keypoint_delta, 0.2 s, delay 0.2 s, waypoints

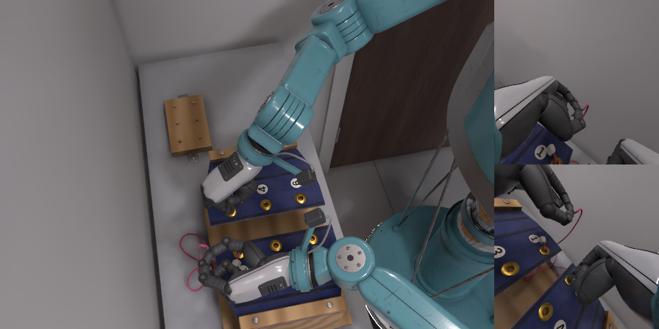R -54 779 384, -1 100 -1, -92 -1 -39, 0, tips 21 44 80, 18 45 124, 6 44 74. L -84 722 280, -76 26 59, 61 0 79, 0, tips 17 -38 107, 20 -50 108, 7 -45 63. Base. Camera 1674, -2 85 52, 100 3 0

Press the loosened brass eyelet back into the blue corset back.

R501521500502499502502500502t501501501i499503501m500500500 L499501500503500503497500496t500491495i502511492m500500500 B500500500
